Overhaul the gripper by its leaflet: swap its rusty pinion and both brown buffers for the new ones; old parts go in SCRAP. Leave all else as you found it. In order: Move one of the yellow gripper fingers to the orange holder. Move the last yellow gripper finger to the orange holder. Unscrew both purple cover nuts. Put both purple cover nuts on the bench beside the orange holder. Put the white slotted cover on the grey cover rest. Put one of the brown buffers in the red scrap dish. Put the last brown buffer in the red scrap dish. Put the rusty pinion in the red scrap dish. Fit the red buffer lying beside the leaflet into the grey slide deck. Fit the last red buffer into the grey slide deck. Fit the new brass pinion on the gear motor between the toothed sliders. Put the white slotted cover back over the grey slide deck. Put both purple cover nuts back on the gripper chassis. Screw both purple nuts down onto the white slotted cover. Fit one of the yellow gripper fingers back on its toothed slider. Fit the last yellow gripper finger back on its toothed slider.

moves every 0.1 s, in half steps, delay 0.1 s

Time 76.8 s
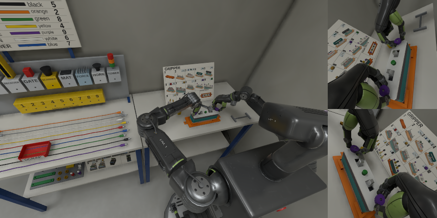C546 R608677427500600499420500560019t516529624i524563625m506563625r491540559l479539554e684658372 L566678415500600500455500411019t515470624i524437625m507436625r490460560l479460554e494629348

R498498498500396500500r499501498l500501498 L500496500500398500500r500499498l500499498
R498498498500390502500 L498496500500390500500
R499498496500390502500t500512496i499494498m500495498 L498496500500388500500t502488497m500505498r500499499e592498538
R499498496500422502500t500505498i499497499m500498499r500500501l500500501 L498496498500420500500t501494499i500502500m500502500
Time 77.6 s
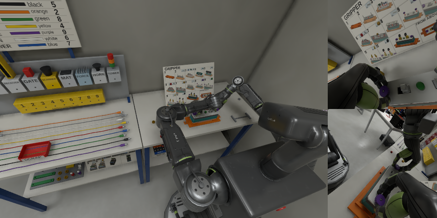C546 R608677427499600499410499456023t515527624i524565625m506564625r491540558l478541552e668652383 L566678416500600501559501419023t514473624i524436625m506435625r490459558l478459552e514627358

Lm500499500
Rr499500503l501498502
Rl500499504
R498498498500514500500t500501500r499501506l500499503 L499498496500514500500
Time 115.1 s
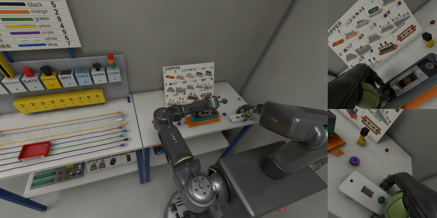C546 R663697430501600501472499596069t516505625i524588625m506588625r490541561l479539556e714638345 L572678417501600501528501404005t515467624i516439625m506456574r490460566l478461559e510628357

R498492498r500500502l500500501
R500478498
R500458498r500499501
R498434498r500499501
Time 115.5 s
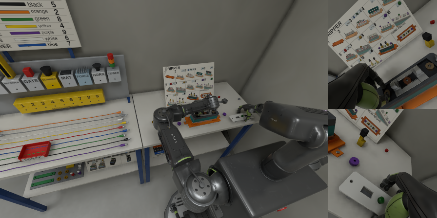C546 R663696430501600501472499596069t515505625i524588625m506588625r490541565l479539559e714638345 L572678417501600501528501404005t515467624i516439625m506456574r490460566l478461559e510628357

R498416498
R498408500
R498408500498500500500
R498424498
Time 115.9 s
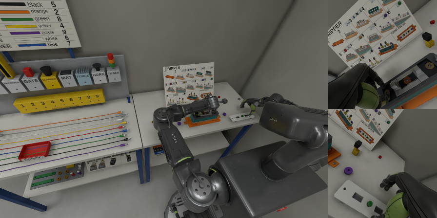C546 R663679430502600501472499596068t515505625i524588625m506588625r490540566l479539559e715633345 L572678417501600501528501404005t515467624i516439625m506456574r490460566l478461559e510628357

R498446498
R498470498
hold
hold
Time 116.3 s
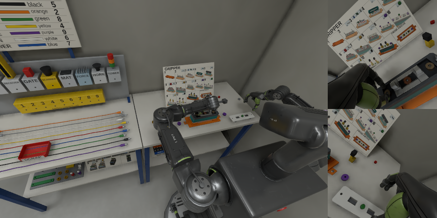C546 R663667430502600501472500596068t515505625i524588625m506588625r490540566l479539559e714633347 L572678417501600501528501404005t515467624i516439625m506456574r490460566l478461559e510628357

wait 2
R498496498
Rt500498500i499503500m500495499
Rt500493500i496509500m499478490
Rt500487500i494514500m499463472
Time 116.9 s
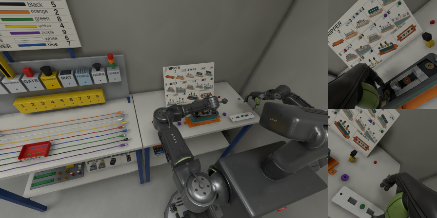C546 R663667430502600501472500596069t515504625i523590625m506585625r490540566l479539559e714633347 L572678417501600501528501404005t515467624i516439625m506456574r490460566l478461559e510628357

Rt500485498i493514498m500463459
Rm501478461
hold
hold
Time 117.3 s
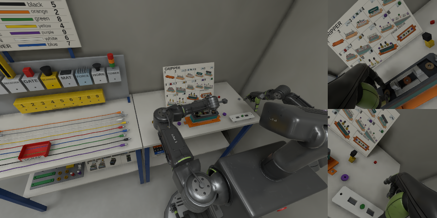C546 R663667430502600501472500596071t515489623i516605624m506544580r490540566l479539559e714633347 L572678417501600501528501404005t515467624i516439625m506456574r490460566l478461559e510628357

Rm500500497
hold
Rm500500499
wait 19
L498506498500500502500
L500516498
